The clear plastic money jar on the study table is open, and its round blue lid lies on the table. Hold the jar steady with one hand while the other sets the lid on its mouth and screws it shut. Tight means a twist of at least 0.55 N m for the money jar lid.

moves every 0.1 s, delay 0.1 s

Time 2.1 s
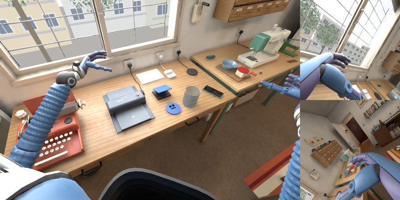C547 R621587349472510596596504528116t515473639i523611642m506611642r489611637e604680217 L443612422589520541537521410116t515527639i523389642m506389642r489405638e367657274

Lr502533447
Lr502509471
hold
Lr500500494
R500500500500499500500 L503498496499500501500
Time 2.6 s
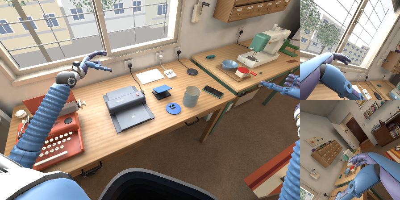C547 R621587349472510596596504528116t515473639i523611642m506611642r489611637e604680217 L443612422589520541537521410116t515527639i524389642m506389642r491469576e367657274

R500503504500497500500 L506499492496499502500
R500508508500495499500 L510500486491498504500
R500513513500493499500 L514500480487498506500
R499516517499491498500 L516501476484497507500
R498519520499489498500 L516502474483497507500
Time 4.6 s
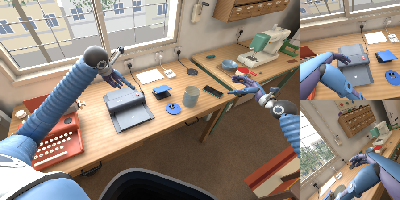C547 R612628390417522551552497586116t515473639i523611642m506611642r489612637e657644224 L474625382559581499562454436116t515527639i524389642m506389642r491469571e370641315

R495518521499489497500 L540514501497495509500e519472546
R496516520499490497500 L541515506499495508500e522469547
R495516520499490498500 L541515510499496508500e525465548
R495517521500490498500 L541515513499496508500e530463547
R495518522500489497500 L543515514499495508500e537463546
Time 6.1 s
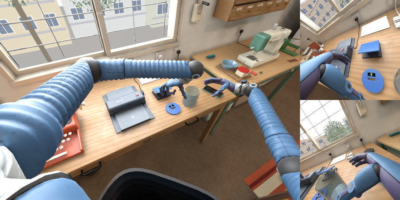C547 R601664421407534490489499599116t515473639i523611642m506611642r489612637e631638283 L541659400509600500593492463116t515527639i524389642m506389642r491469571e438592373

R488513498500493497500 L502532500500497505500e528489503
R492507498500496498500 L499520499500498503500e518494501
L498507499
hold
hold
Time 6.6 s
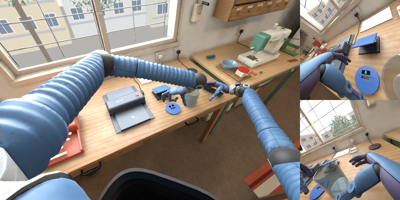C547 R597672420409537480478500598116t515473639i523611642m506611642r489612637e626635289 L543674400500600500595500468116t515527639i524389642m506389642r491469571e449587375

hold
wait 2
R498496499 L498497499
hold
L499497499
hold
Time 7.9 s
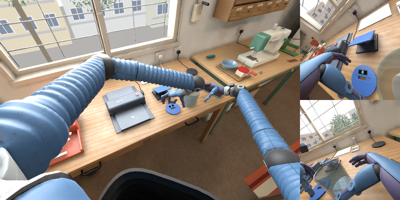C547 R588675420410537479477501597116t515477640i523608643m506609642r490609637e623639289 L542682402500600500595500468116t515523640i524392643m506392642r491469570e450591374

R470510493 L499516500t500506498
R475508493t500497499 L500510498
R481506495 L499507499
R489501497 L499504499
hold
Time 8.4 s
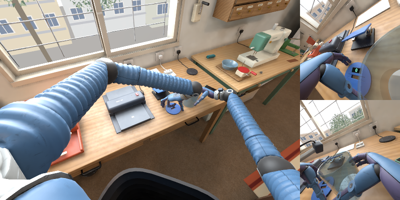C547 R574681417410538479478501597116t515476640i523608642m506608642r490609637e619645285 L542691403500600500595500468116t515525640i524392642m506392642r491469571e452594373

R500499499
hold
hold
hold
Rt500503501i500497500m500497500r500496500 Lt500493502i500503500m500504501
Rt500504502i500495500m500495500r500495500 Lt500491502i500505500m500506501
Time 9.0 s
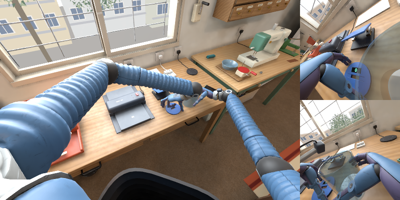C547 R573682417410537479478501597116t515475640i523608642m506608642r490609637e618646285 L542691403499600500595501468116t515525640i524392642m506392642r491469571e453595373

Rm500495500r500495500 Li500505500
Ri500495500m500495500r500495500 Lt500495500i500505500
Rt500499500i500495500m500495500r500495500 Lt500496500i500505500m500506500
Ri500495500m500495500r500495500 Lt500496500i500505500
Ri500495500m500495500r500495500 Lt500501500i499500500m500506500
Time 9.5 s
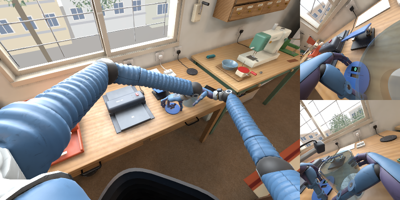C547 R573682417410537479478501597107t515478641i523599642m506600642r490600637e618646285 L542691403499600500595501468102t515515641i524399642m506396642r491469571e453595373

Ri500495500m500499500r500495500 Lm500506501
Ri500495500m500501500r500495500 Lm500506501
Rt500503501i500499500m500499500r500496500 Lm500506501
Rt500509503i500498500m500497500 Li501500500
Rt500514504i500495500m500495500r500499500
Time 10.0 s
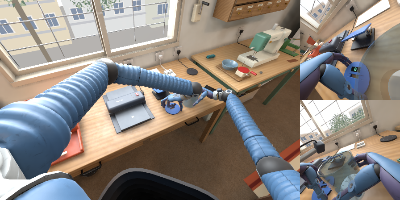C547 R573682417410537479478501597102t515479641i523595642m506597642r490594637e618646285 L542691403499600500595501468101t515516641i523399642m506400642r491469571e453595373

Rt500516504i499491500m500496500r500498500 Lm500505500
Rr500497500 Lt500497501i500502500m500502500
Ri499489500m500494500r500496500 Lt500491502i499505501m500505501r500499497
Lt500485503i499508501m500507501r500500496
Lt500485502m500509500r500500496
Rr500496500 Lr500499496
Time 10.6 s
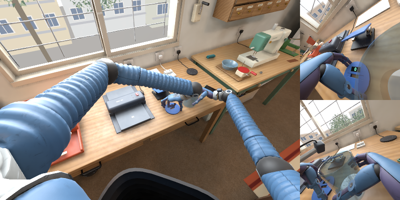C547 R573682417410537479478500597096t515484642i523594642m506596642r490594637e618646285 L542691403499600500595501468098t515514642i524400642m506400642r491468568e453595373

Li500508500r500499496
hold
Lr500499497
L499493499r500499497
L500482499
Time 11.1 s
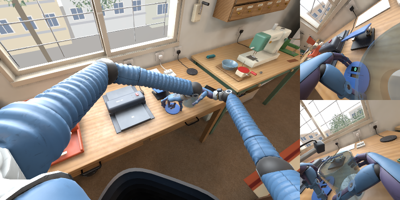C547 R573682417410537479478500597096t515483642i523594642m506596642r489594637e618646285 L542691403499600500595501468097t515513642i524401642m506401642r491467563e453595373

L500470500i499507501r500499497
L500463500e497483505
L500459500e497481505
L500455500t501487502r500498499e500470507
L502453500e506453509
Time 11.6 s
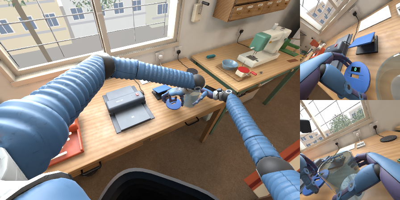C547 R573682417410537479478500597096t515483642i523594642m506596642r490594637e618646284 L543676403500600500595500468097t515513642i524401642m506401642r491466559e450587375

Rt500510503 L505452502e514438509
L512456505e521444505
L521462509e531457501
Re499496505 L530473513e538471497
L535486516e541490494
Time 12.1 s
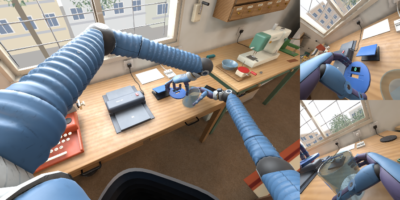C547 R573681417410537479478500597099t515481642i523594642m506596642r490594637e619646285 L550651406500600500595500468097t515513642i524401642m506401642r491464558e461557378

Re496492505 L538490518e544500493
L537498517e547509491
L533502514e541513490
L528497513e535508490
L518498509
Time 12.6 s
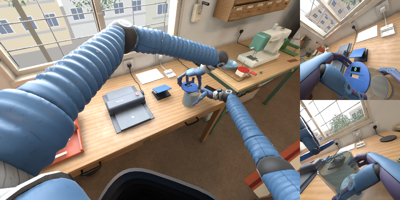C547 R573682417410537479478500597099t515481642i523594642m506596642r490594637e619645285 L567650414499600499595500468097t515513642i524401642m506401642r491464558e478558374

R498498499 L507500503
hold
hold
hold
hold
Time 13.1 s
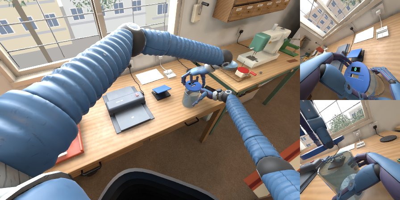C547 R573682417410537479478500597099t515481642i523594642m506596642r489594637e618646285 L572651417500600500595500468097t515513642i524401642m506401642r491464558e483560373

R499498499 L500507499
L501515499500499499500
L500518498
L499516498
L499512499
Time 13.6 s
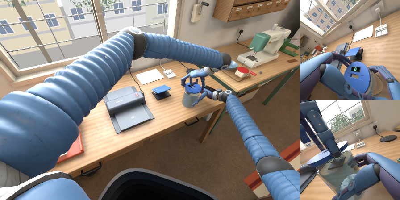C547 R573682417410537479478500597099t515481642i523594642m506596642r489594637e618646285 L573657417501600500595499468097t515513642i524401642m506401642r491464558e484564372

Rt501511503i499491500m500496500r500497500 L499507500
L499505499
L499504499
L499503499500500500500
hold
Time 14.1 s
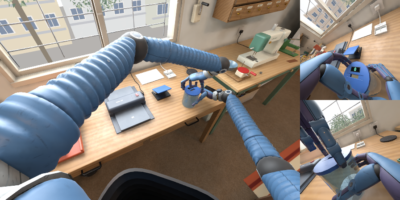C547 R573682417410537479478500597098t515483642i523594642m506596642r489594637e618646285 L573661417500600500595500468097t515514642i524401642m506401642r491464558e485567372

L498503499
hold
Rt501513503i499488500m500494500r500496500 L498502499500502499500t501483503i500508501m501509501r500501500
Rt501523504i499482499m500491499r500495500 L498502499500512500500t501472503i499513500m500514500e499497501
Rt501525504i499481499m500490499r500494500 L498503499499525500500t501470503i499514501m500515500
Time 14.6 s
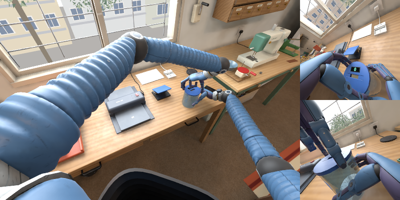C547 R573682417410537479478500597096t515483642i523594642m506596643r489594638e618646285 L573661417500600501594500466097t515514642i524402643m506402642r491464558e485567372

Rt501529502i499477498m500486499 L498503499499539499500t501468502i499515500m500516499e481485507
L498502499500549499500
Rt502527502r500494500 L497503499500554499500e468481509
L496503499499555500500
L496503499499555500500e460488507
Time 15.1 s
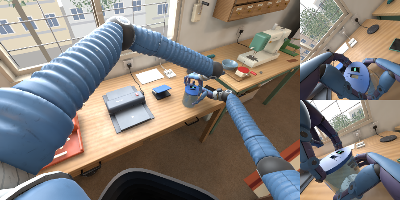C547 R573682417410538479478500598093t514486641i523592642m506594642r489593638e619646285 L573661417500600500541500409096t515514642i523403642m505403642r491465558e474555376

Re497497505 L497503500500555499500e460492506
L497503499500555499500
L496502500499553499500e465495503
L496504500499546499500e476495501
Re497497505 L497503499499540499500e489493500
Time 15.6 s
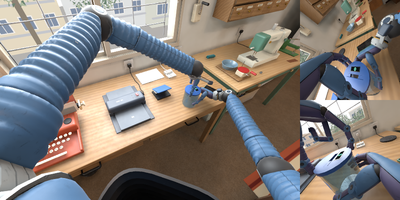C547 R573681417410538479478500598093t515486641i523592642m506594642r489593638e619645285 L573660417499600500447500415096t516513642i524402642m505402642r491465558e455548378

L498503499499536500500e503486499
L498503500499530499500e510483498
L498503500499524499500
L498503500500521500500e496517502
L498503500500520500500e483541505
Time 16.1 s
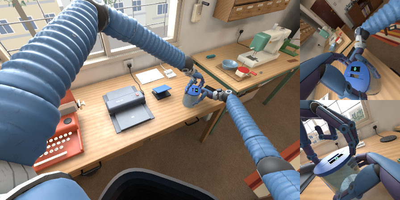C547 R573682417410537480478500598093t514486641i523592642m506594642r489593638e619646285 L573661417500600500410500456096t516512642i524401642m505402642r491465558e453540378

L497503500499520500500e475556504
L497503500499522500500
Rt503527503r501494500 L497504499500525500500
L498502499500528500500
L498503500499528500500t498470502i499517501m501517499
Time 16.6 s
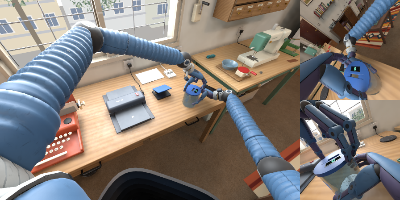C547 R574681417410538480478500598093t514485641i523592642m506594643r490593638e619646284 L573661417500600501400500496096t516512642i524401642m505402642r491465558e443560379

L498503500499533500500
L498503499500540501500e527535495
L498503499500545501500
L499503500500550501500e553519493
L499503500500553501500
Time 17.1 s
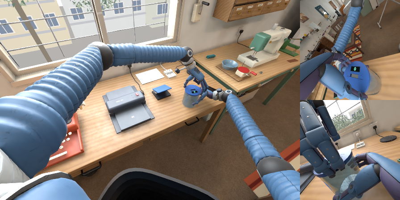C547 R573682417410538480478500598092t514485641i523591642m506593643r490592638e619646284 L573661417501600501421500561096t514512642i524401642m506401642r491465558e450579377

L499503500500554501500t502471502i498518500e571505489
L499503499500553502500
Rt505534507i498475498m499485498r500496500 L501503498501549502500
Rm499482498r500496500 L501503497501543502500t501468502i499515500m500515499e557499483
Ri497472498r500495500 L499502497500536501500
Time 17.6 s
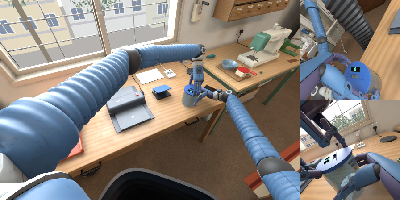C547 R573682417409537480478499598099t515484643i523597642m506598643r490597638e619646284 L573661418501600500502500600096t517514642i523403642m505403642r491465558e479580372

Rt503525501i498474498m500483499r500493500 L498502498501531501500
R500497499 L498502498501526501500t495469501
R500497499t502526502m500486499r500493500 L498502499501521501500e527499491
L498503499501513501500t491469501m503515499
hold
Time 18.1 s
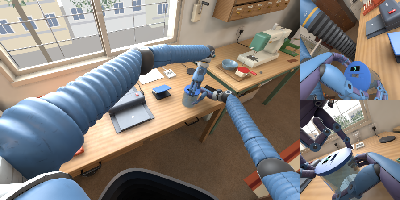C547 R573682418409537482480499598093t517486642i523593642m505595642r489593638e619647283 L573661417501600500544500590095t521512642i522401642m503402641r491465558e492578368

Rt500526502 Lt489471501i502518501m504516499
hold
R501497499t500517502i499485499m500491499r500496500 L497503498500503500500t493481502i501512501m502511500
Rt500504501i500496500m500498500r500499500 L498503498500502500500t499496501i500503500m500503500
Rt500499500i500501500m500501500r500501500 L498503498500501500500t502500500i499499500m499500500
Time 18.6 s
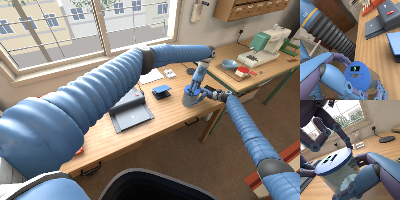C547 R573682417409537482480499598093t516486642i523593642m505595642r489594638e619647283 L573661417500600500544500590096t519513642i522401642m504402641r491465558e493577368

L498502498501500500500t501500500m500499500
Rt501500500r500501500 L498501499501499500500i500499500m500499500
Rt501500500i500501500m500501500r500501500 L498500499500498499500t501500501i500499500m500499500
Rt501498500i500503500m500503500r500504500 L498496498500498499500t501501501i500496500m500497500
R501497499t500494499i500510500m500510500r500510500 L497485498t499506499i501492500m501491500r500502504
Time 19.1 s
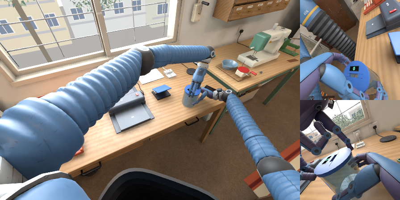C547 R573682417410537479478500598098t517483641i523596642m505597642r489596638e619646284 L573662417500600500541500591101t519516642i522399642m503400641r491465558e492578367

R504496500t499491498i500514500m501512500r500513500 L496476497t497511496i501492500m502490500r500503508
R508494501t499492498i500512500m501511500r500512500 L494472494503499498500i501495500m503493500r500504508
R511493502m501505500 L492471490506500496500t497505498i501498500r500501507e469481512
R518489504t499498499i500501500 L487468486509500493500i501500500m501500501r500501505e453475515
R525485505 L484466480512500490500e445474516
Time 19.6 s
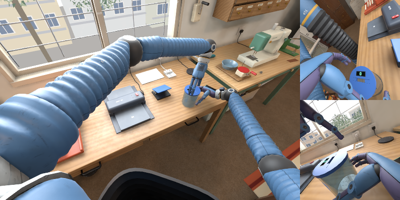C547 R578680418410537479478501597116t516474639i523612642m506611642r489611638e619644285 L571650414504600507541492591116t516526639i523390642m506390641r491468568e480571372

R529483506 L482466477513500489500e441477512
R530479506 L483468478513500489500e449481508
R532474507 L487474482510500491500e462486504
R532472506 L491481487506500494500e475491501
R527476505e505478515 L495491493503500497500
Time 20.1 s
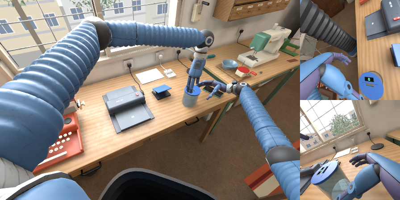C547 R595669422410537479478501597116t515473639i523611642m506611642r489612638e625635290 L565635406521593529536465586116t516526639i524390642m506390642r491469570e452557379

R520480504e503483513 L498495498
R509493501e499493509
hold
hold
R498498498
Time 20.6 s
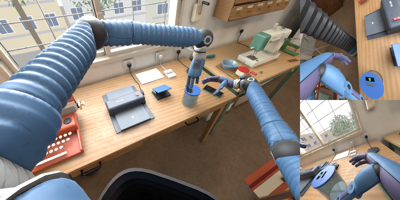C547 R602663423410537479478501597116t515473639i523611642m506611642r489612638e628630293 L564633405523593530536463586116t516526639i524390642m506390642r491469570e447556379

hold
hold
hold
hold
hold
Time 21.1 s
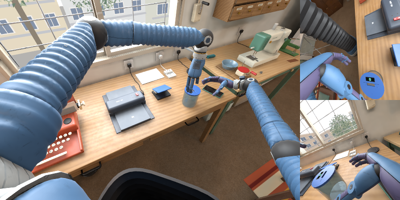C547 R602664423410537479478501597116t515473639i523611642m506611642r489612638e628630293 L564634405523593530536463586116t516526639i524390642m506390642r491469570e448556379

hold
R499498499
hold
hold
hold
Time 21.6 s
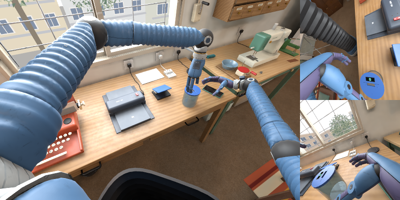C547 R602664423410537479478501597116t515473639i523611642m506611642r489612638e628630293 L564634405523593530536463586116t516526639i524390642m506390642r491469570e448556379

done
